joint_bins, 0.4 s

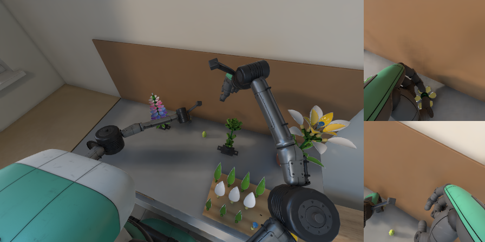R joints 115 40 -75 76 89 -74 35, 654 -139 318, -4 31 -95, 99 14 0, 11, tips 17 28 106, 17 66 108, 6 43 74, -10 40 66, -21 39 59. L joints 88 8 -85 53 36 -75 111, 729 59 9, 24 -20 -95, -62 -79 1, 3, tips 18 -33 107, 18 -59 108, 7 -44 64, -10 -42 57, -21 -41 52. Torso joints 173. Base. Camera 158 -228 761, 56 32 -76, 39 -91 -10

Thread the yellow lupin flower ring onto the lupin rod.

128 128 128 128 128 128 128 31 128 128 128 128 128 128 128 128 128 128 128 128 128 128 128 147 151 140 168 143 106 112 0 128 127 127 129 129 127 128 127 128 127 127 127 128 128 128 128 128 128 128
